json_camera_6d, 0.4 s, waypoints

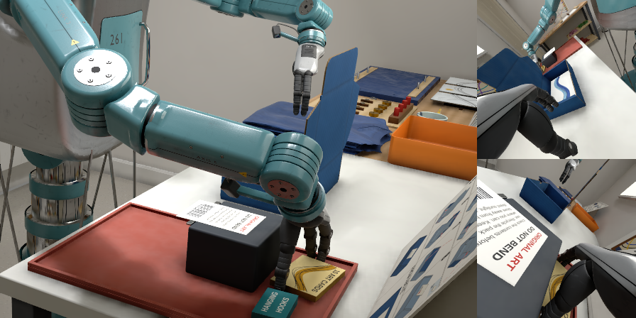R 91 164 977, -8 94 34, 51 -25 82, 96, tips 15 -15 121, 21 104 124, 5 103 125. L 137 -124 1490, -9 94 32, 7 -31 95, 75, tips 15 -2 124, 21 -91 125, 4 -92 125. Base. Camera 1281, 9 -94 -32
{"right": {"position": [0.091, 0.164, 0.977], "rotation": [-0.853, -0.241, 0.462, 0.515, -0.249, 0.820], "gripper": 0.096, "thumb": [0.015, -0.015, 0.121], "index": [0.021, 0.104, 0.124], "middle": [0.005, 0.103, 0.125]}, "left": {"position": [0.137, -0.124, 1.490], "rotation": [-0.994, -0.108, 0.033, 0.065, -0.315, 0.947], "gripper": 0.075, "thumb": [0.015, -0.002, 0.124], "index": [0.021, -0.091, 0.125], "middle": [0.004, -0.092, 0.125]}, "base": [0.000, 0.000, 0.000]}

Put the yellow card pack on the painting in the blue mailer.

{"right": {"position": [0.092, 0.156, 0.975], "rotation": [-0.853, -0.243, 0.462, 0.515, -0.245, 0.822], "gripper": 0.086, "thumb": [0.015, 0.006, 0.127], "index": [0.021, 0.095, 0.127], "middle": [0.005, 0.097, 0.126]}, "left": {"position": [0.137, -0.124, 1.489], "rotation": [-0.994, -0.109, 0.033, 0.065, -0.315, 0.947], "gripper": 0.075, "thumb": [0.015, -0.002, 0.124], "index": [0.021, -0.092, 0.125], "middle": [0.004, -0.092, 0.125]}, "base": [0.000, 0.000, 0.000]}
